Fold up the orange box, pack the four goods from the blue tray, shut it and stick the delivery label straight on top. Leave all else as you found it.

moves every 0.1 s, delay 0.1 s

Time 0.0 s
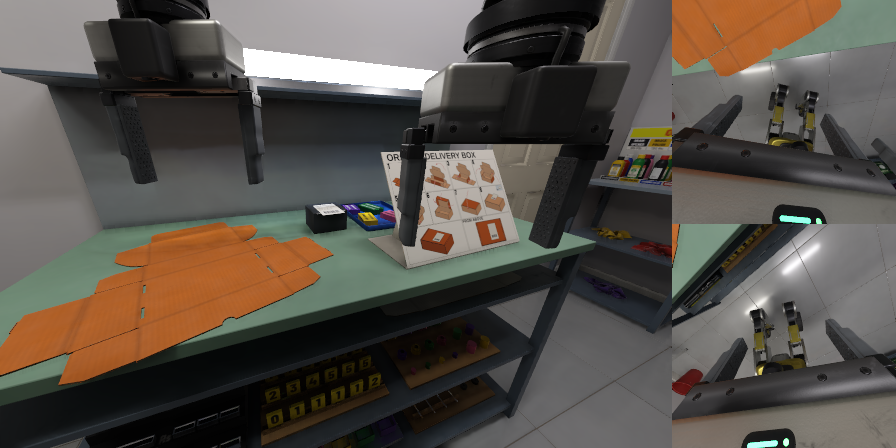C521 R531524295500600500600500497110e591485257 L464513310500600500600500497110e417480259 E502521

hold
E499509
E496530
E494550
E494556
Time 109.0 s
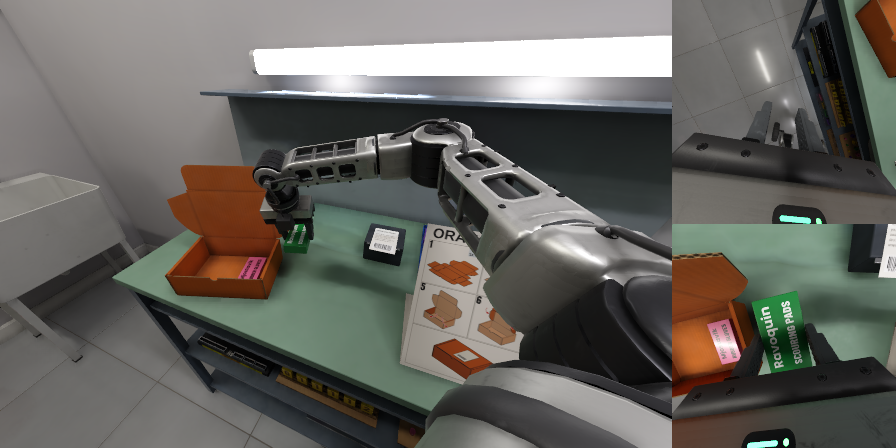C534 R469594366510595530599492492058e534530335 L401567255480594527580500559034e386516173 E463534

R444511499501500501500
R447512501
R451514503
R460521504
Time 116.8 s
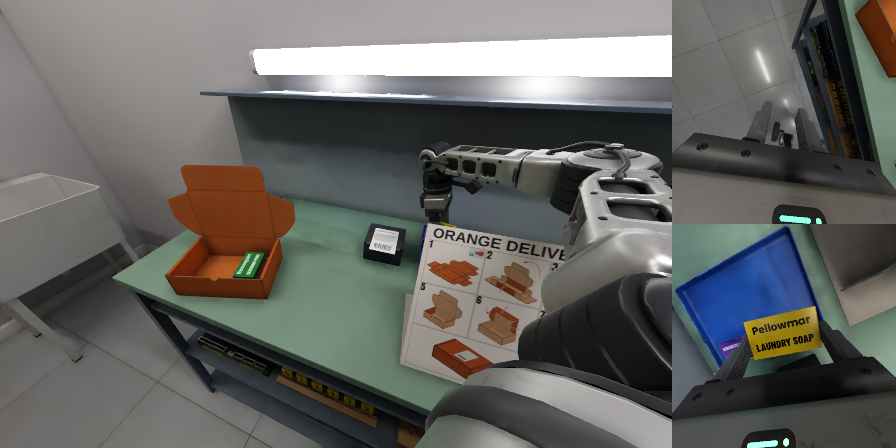C535 R575598375526595483447500415090e590534319 L401566255480594527580500559034e386516173 E463534

B503500511
B509500528
R497500501 L499501500 B514501545
L498501500 B516501553
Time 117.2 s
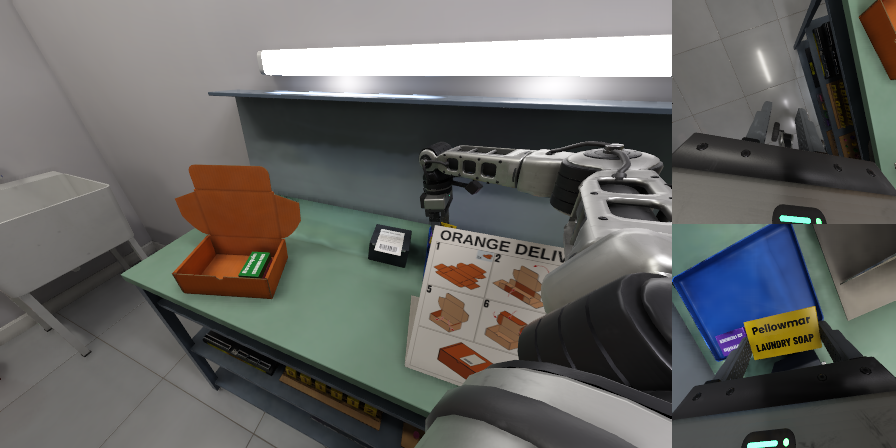C534 R575598375526595484447500415090e587534322 L401566255479594527580500559034e386517171 E463534

R498499501 B515501551
R501499500 B512500541
B507500523
R502500499
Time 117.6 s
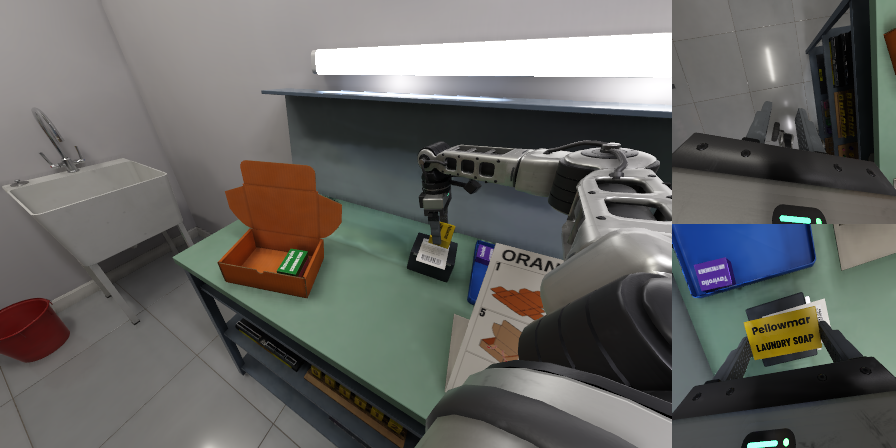C535 R575598375527595483447500415090e589534320 L401567255480594527580500559034e386517173 E463534

R503500498 L501500500
L501500500
hold
hold
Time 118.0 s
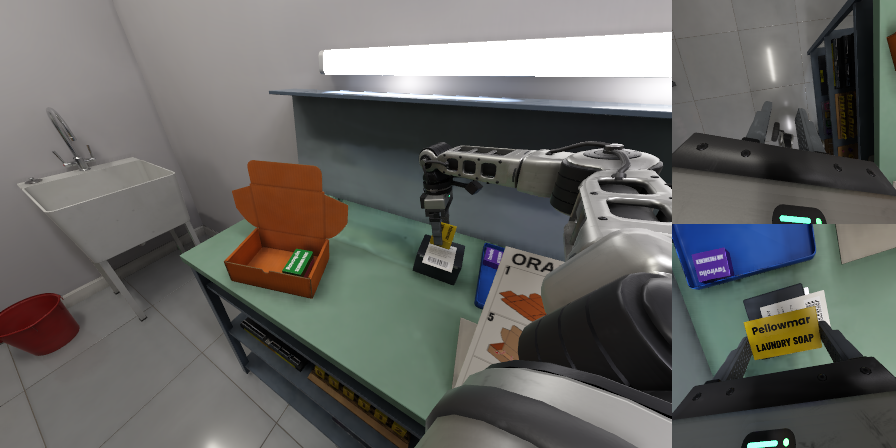C534 R576598375526595483447500415090e590534319 L401566255480594527580500559034e385517173 E463534

hold
hold
R484499497500487500500
R467499493500474500500
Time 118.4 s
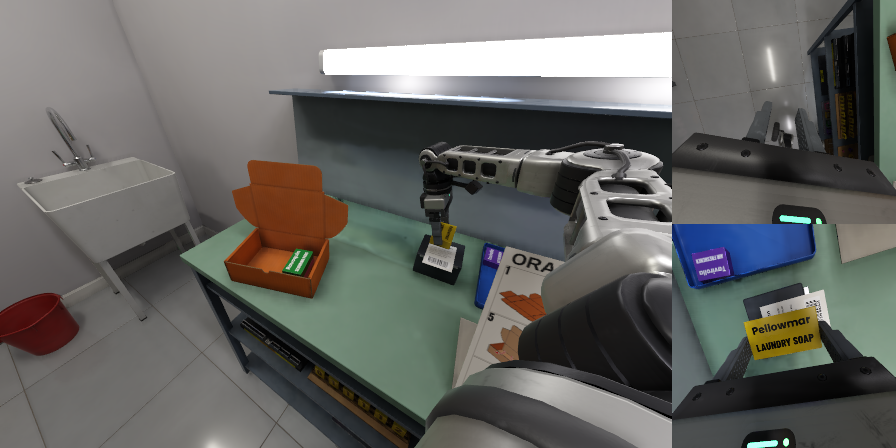C535 R573598375528595485453500412090e590534319 L401566255480594527580500559034e385517173 E463534

R460498491500470500500
R460498490500470500500
R459498488500470500500
R458498486499470500500
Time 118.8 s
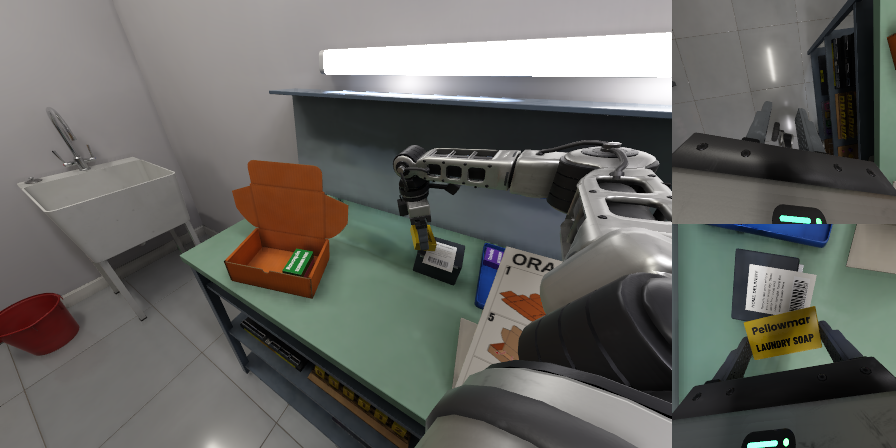C535 R555597370531595500498500400090e589534320 L401567255480594527580500559034e386517173 E463534

R456497485499470500500
R454497485500470500500
R450499487500470500500e481493512
R446500489499472500500e472491516
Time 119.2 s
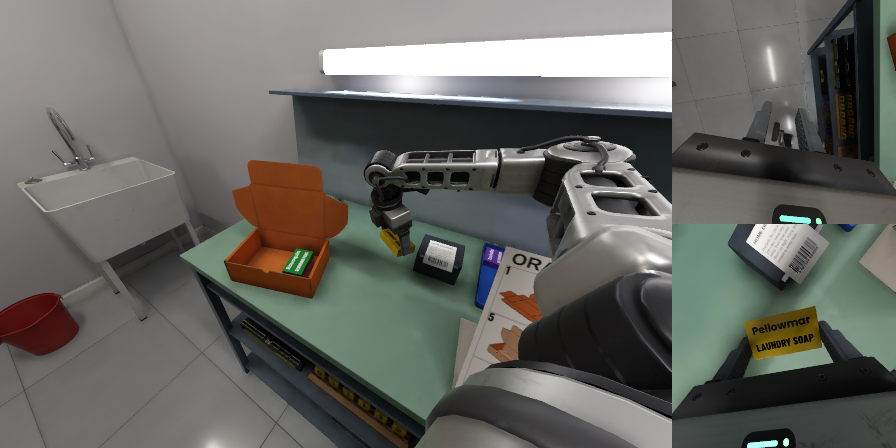C535 R534597364529595514543500410090e582532325 L401567255480594527580500559034e385517173 E463534

R442500495500475501500e464491518
R441502500500477501500
R441503504500479500500
R440504507500481500500
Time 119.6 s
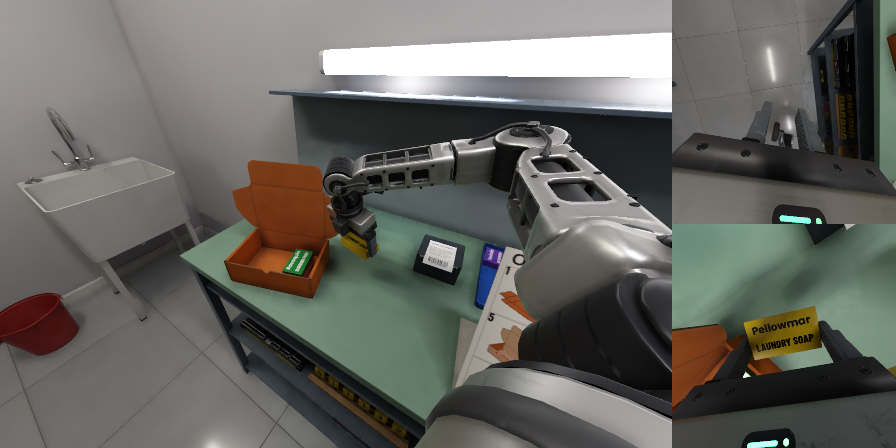C535 R512597363523595522570500428090e570529330 L401567255480594527580500559034e386517173 E463534

R440504509500483501500
R442504511500485501500
R442504513500486500500
R442505514500486500500
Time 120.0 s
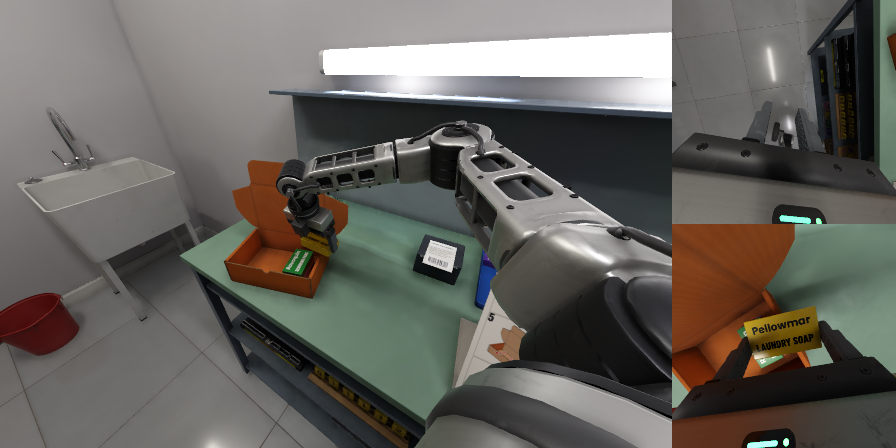C535 R482600368516595527587499451090e542530335 L401567255480594527580500559034e386517173 E463534

R442505515500487501500
R443506515501488501500
R448511515501489500500
R454517514501490500500
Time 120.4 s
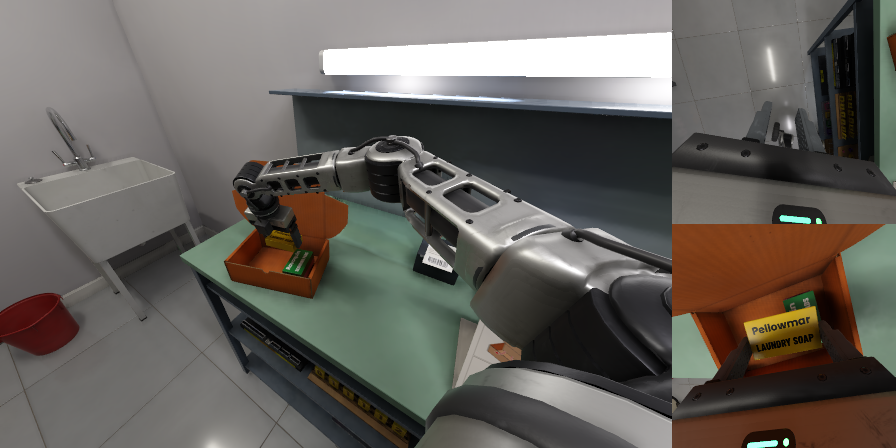C535 R460602373511595529594500466090e523534333 L401567255480594527580500559034e386517173 E463534

R470527510501494501500
R486536506501497501500
R496541504
R500540502
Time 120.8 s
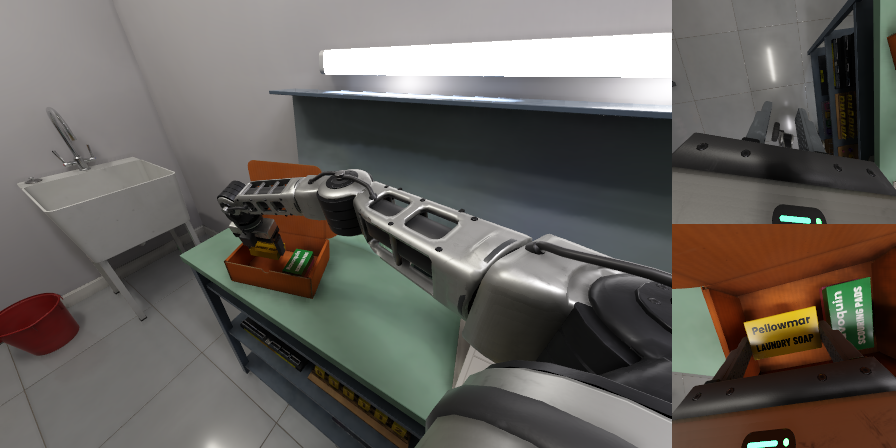C535 R448618376508595530597500475090e503547323 L401567255480594527580500559034e386517173 E463534

R501530501
R501518501500500500510
R501508501
hold
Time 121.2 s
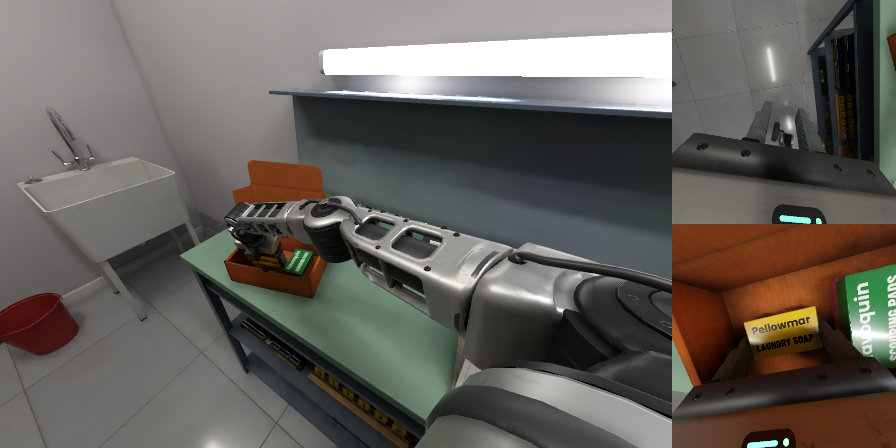C535 R449627377508595530597500475100e500554319 L401567255480594527580500559034e386517173 E463534

R500500500
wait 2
R500477500
R501455500
R507447499500501500500
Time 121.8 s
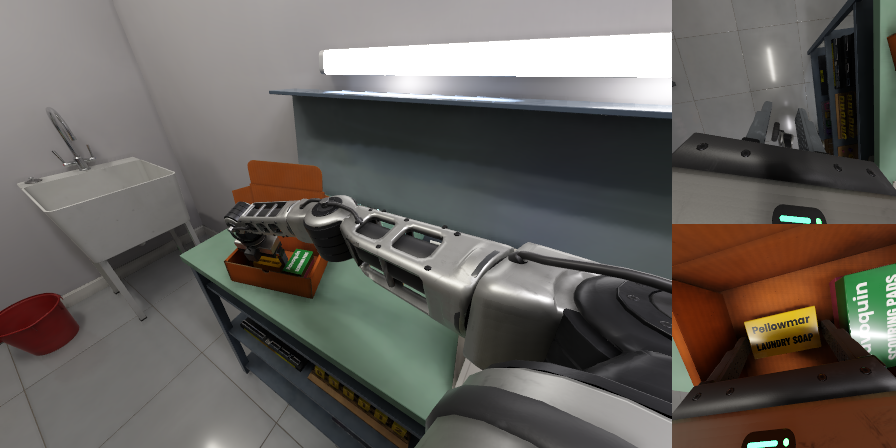C535 R449620377508595530597500475100e504547324 L401567255480594527580500559034e386517173 E463534

R514452495499503500500
R528465490498506501500
R542480484497508502503e554475520
R552488482497509502500
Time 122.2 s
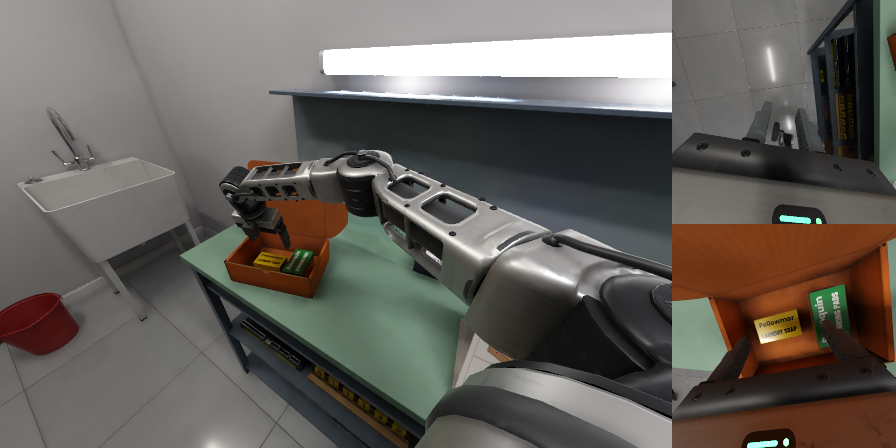C534 R458603374508596528595501469100e522534333 L401567255480594527580500559034e386517173 E463534

R556491481496510502503
R557492482496511502500
R557492483496512501500
R558493485495513501500
